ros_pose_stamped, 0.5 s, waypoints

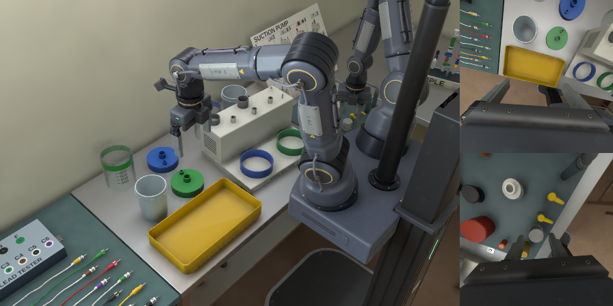R 276 -313 58, 0 0 -100, -86 -51 0, 50. L 350 378 317, 0 0 -100, 17 -99 0, 110. Base. Camera -383 999 1121, 52 -54 -66, -72 -70 0
right_pose: {position: {x: 0.2759, y: -0.3135, z: 0.0581}, orientation: {x: 0.868, y: -0.497, z: 0.000, w: 0.002}}
right_gripper: {position: 0.0503}
left_pose: {position: {x: 0.3503, y: 0.3781, z: 0.3173}, orientation: {x: 0.996, y: 0.086, z: -0.001, w: 0.002}}
left_gripper: {position: 0.1100}
base: {forward: 0.0000, left: 0.0000, turn_left: 0.000}

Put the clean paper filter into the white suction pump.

right_pose: {position: {x: 0.2750, y: -0.3116, z: 0.0338}, orientation: {x: 0.868, y: -0.497, z: 0.000, w: 0.002}}
